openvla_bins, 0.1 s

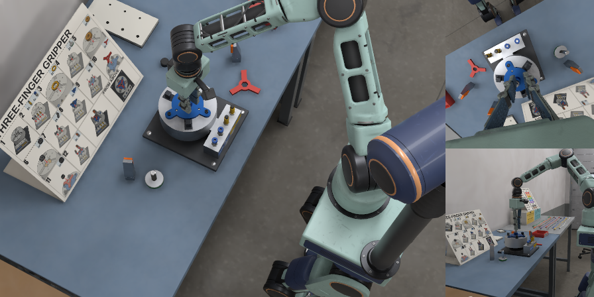R -82 -117 1872, -1 39 92, -60 74 -32, 20. Base. Camera 1849, 1 -39 -92

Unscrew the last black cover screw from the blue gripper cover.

115 130 132 128 133 139 31 128 128 128
